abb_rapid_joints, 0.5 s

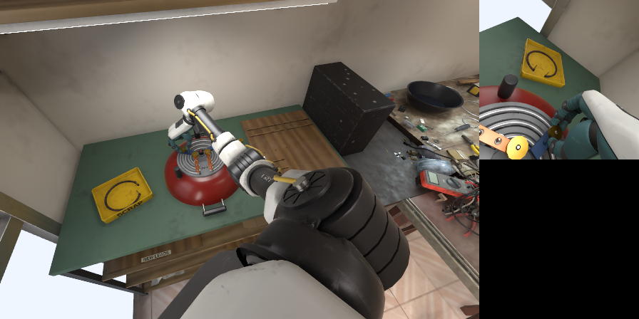R joints 36 24 68 51 -85 -55, 563 -343 129, -1 0 -100, 65 76 0, 16, tips 15 30 124, 24 61 125, 6 62 125, -10 40 64, -21 39 58. Torso joints 455. Base. Head -51 51. Camera 40 -64 732, 40 -49 -78, -78 -63 0
MoveAbsJ [36.1,24.3,68.2,51.0,-85.4,-55.5], vmax, fine, tool0;
g_MoveTo 16.3;
Set_thumb [14.9,30.5,124.0];
Set_index [24.0,61.1,125.5];
Set_middle [6.0,62.4,124.6];
Set_ring [-9.9,40.4,63.8];
Set_little [-21.1,39.5,58.1];
Set_torso [455.0];
Set_base [0.0,0.0,0.0];
Set_head [-51.0,50.9];

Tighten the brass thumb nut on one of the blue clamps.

MoveAbsJ [23.9,16.8,85.9,16.5,-73.3,-0.7], vmax, fine, tool0;
g_MoveTo 0.6;
Set_thumb [18.8,51.3,116.9];
Set_index [21.6,50.4,121.3];
Set_middle [5.8,52.3,119.9];
Set_ring [-9.8,40.4,58.3];
Set_little [-20.9,39.9,54.5];
Set_base [-0.1,0.0,0.0];
